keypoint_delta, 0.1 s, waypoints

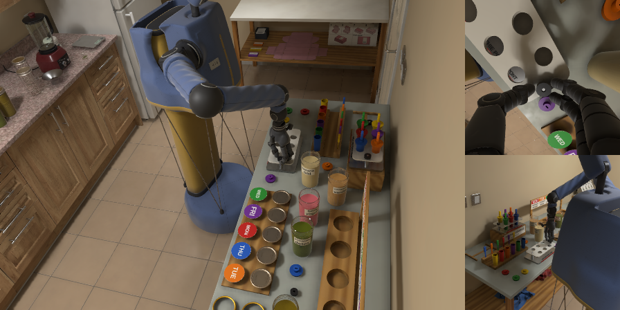R 82 1309 1378, 0 100 0, 61 0 -79, 28, tips 0 -25 177, 15 25 179, -15 25 178. Base. Camera 1397, -8 68 73, 99 11 0

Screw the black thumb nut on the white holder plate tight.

R500500500511501496490501504t500504499i500496499m500496499 B500500500
